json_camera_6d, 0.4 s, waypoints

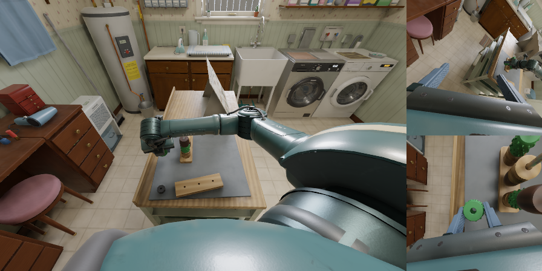R -176 66 624, -10 39 92, 97 -18 19, 41. L -523 182 136, 0 -7 100, 89 -46 -3, 110. Base. Head -32 44. Camera 572, 0 -72 -70
{"right": {"position": [-0.176, 0.066, 0.624], "rotation": [-0.237, -0.903, 0.357, 0.966, -0.180, 0.187], "gripper": 0.041}, "left": {"position": [-0.523, 0.182, 0.136], "rotation": [-0.457, -0.887, -0.068, 0.890, -0.456, -0.032], "gripper": 0.110}, "base": [0.000, 0.000, 0.000], "head": [-0.566, 0.771]}

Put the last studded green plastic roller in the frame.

{"right": {"position": [-0.158, -0.014, 0.602], "rotation": [-0.330, -0.883, 0.334, 0.933, -0.250, 0.259], "gripper": 0.036}, "left": {"position": [-0.523, 0.182, 0.136], "rotation": [-0.457, -0.887, -0.068, 0.890, -0.456, -0.032], "gripper": 0.110}, "base": [0.000, 0.000, 0.000], "head": [-0.565, 0.771]}
